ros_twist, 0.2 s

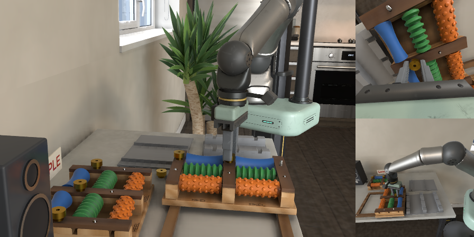R 630 242 92, -1 0 -100, 98 21 0, 26. Base. Camera 1411 676 409, -77 -58 -26, -61 80 2

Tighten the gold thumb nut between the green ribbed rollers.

twist: {linear: {x: 0.000, y: 0.000, z: -0.003}, angular: {x: 0.01, y: 0.00, z: -2.03}}
gripper: {position: 0.000}
cmd_vel: {linear: {x: 0.000, y: 0.000}, angular: {z: 0.00}}
